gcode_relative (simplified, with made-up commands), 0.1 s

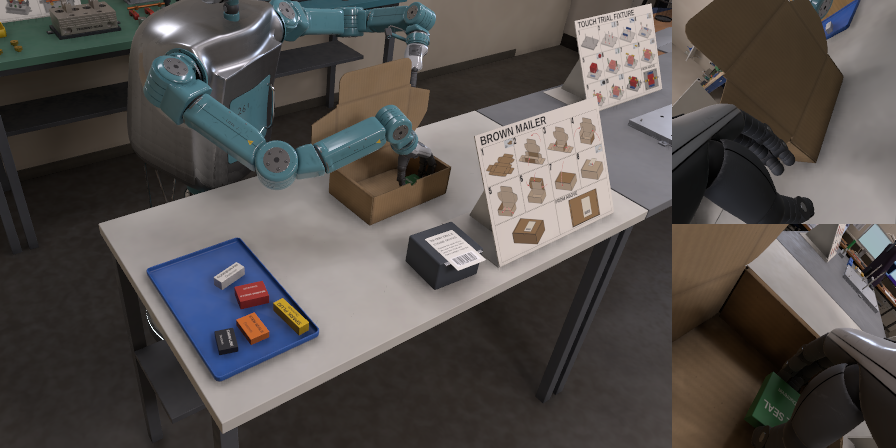R 600 43 47, 0 1 -100, 48 88 1, 49, tips 15 17 124, 21 80 126, 4 82 125. L 480 298 149, 6 -16 -99, -33 93 -17, 36, tips 15 -21 125, 21 -72 126, 4 -72 125. Base. Camera 946 -1275 905, -31 74 -60, 90 42 6

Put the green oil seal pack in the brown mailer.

T1 G91 G1 X-0.5 Y-1.2 Z18.8 A0.0 B0.0 C0.0 S49.6
T1 M100 (index) -1.0 1.4 0.8
T2 G91 G1 X0.0 Y0.0 Z0.0 A0.0 B0.0 C0.0 S36.1
